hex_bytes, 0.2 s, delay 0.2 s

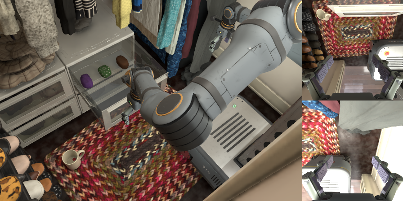R 418 976 965, 0 100 0, 79 0 61, 106. L 5 847 467, -1 100 0, 78 0 62, 106. Camera 1378, 5 85 53, 100 -6 0

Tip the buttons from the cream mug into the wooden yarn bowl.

69A8757C98228F17E40019106E783B8DB93F6D5000
